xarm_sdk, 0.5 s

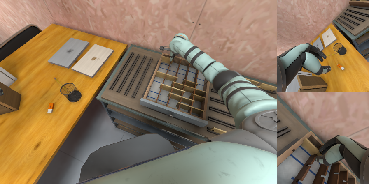R 598 -398 109, -4 3 -100, 79 -61 -5, 16, tips 13 25 104, 17 54 105, 4 54 105. L 403 390 308, 0 0 -100, -90 43 0, 25, tips 13 -20 104, 18 -58 105, 3 -58 105. Base. Camera 86 -18 677, 49 -15 -86, -27 -96 2
right.set_servo_cartesian([597.7, -398.1, 108.7, -177.2, -0.2, 52.1])
right.set_gripper_position(172)
right.move_thumb(12.7, 24.9, 104.2)
right.move_index(17.2, 53.6, 105.1)
right.move_middle(3.8, 53.9, 105.3)
left.set_servo_cartesian([402.9, 390.1, 307.8, -179.8, -0.1, -115.3])
left.set_gripper_position(266)
left.move_thumb(12.6, -20.1, 104.0)
left.move_index(17.9, -57.8, 104.9)
left.move_middle(3.1, -58.2, 104.9)
base.move(0.0, 0.0, 0.0)

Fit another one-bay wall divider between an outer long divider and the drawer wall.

right.set_servo_cartesian([597.3, -398.0, 87.6, -177.0, -0.1, 52.2])
right.set_gripper_position(184)
right.move_thumb(12.4, 25.0, 104.3)
right.move_index(18.2, 54.5, 105.1)
right.move_middle(2.9, 54.8, 105.2)
left.set_servo_cartesian([403.3, 390.0, 307.5, -179.9, -0.1, -115.3])
left.set_gripper_position(269)
left.move_thumb(12.6, -20.3, 104.1)
left.move_index(18.3, -57.7, 104.8)
left.move_middle(2.6, -58.2, 104.9)
